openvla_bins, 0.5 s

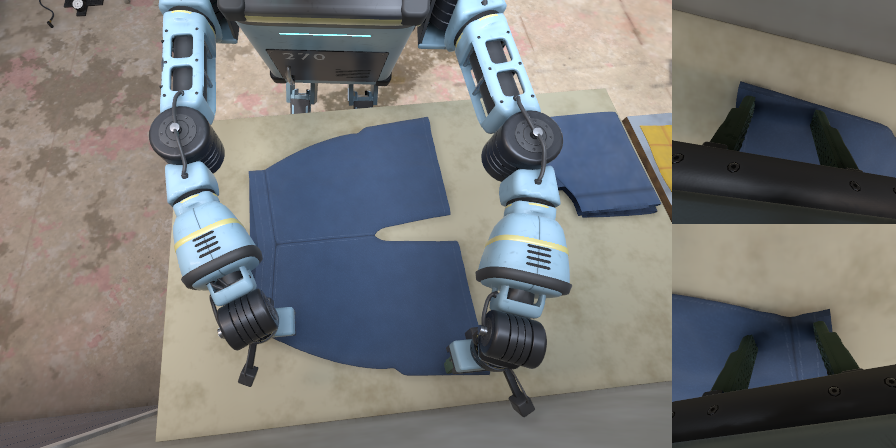R -130 216 690, 0 36 93, -100 8 -3, 60. L 261 282 662, 1 55 84, -100 8 -4, 60. Base. Camera 739, 0 -35 -94

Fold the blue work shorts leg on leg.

128 128 129 128 128 128 139 127 129 131 128 128 128 139 128 128 128
